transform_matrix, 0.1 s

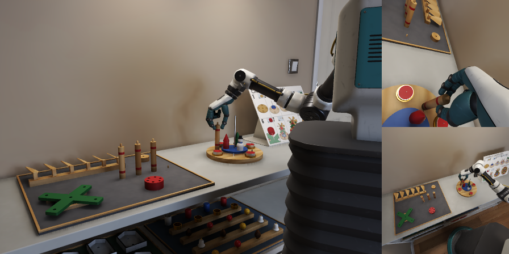R 508 -412 947, -2 -1 -100, 91 41 -2, 18, tips 15 31 124, 24 64 125, 6 64 125, -10 40 63, -21 39 57. Base. Camera 68 797 1205, 42 -89 -20, -90 -43 0
matrix: -0.410 0.912 -0.021 0.508 0.912 0.410 -0.010 -0.412 0.000 -0.023 -1.000 0.947; gripper: 0.018; thumb: 0.015 0.031 0.124; index: 0.024 0.064 0.125; middle: 0.006 0.064 0.125; ring: -0.010 0.040 0.063; little: -0.021 0.039 0.057
base: 0.000 0.000 0.000

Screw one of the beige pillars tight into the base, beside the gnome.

matrix: -0.746 0.666 -0.014 0.510 0.666 0.746 -0.004 -0.412 0.007 -0.012 -1.000 0.948; gripper: 0.012; thumb: 0.015 0.035 0.124; index: 0.024 0.059 0.125; middle: 0.007 0.063 0.125; ring: -0.010 0.040 0.067; little: -0.021 0.039 0.060
